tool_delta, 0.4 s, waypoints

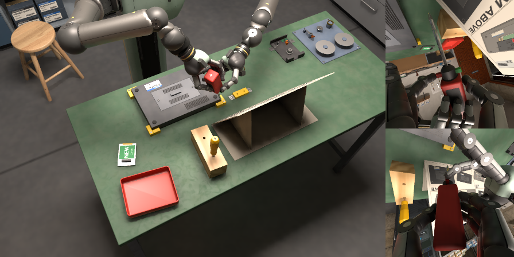R 84 929 787, 61 78 -11, 57 -34 75, 36, tips 0 -29 145, 23 25 147, 0 25 147, -23 23 146. L 101 971 806, -58 35 -74, 64 -37 -68, 50, tips 0 33 145, 23 -101 131, 0 -34 147, -23 -101 131. Base. Camera 1183, 1 85 53, 100 -1 0

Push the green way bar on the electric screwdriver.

R500500499500500500485t500523492i500487496m500487497r500489497 L500501500500500500487t500495498i500502502m500516495r500502502 B500500500
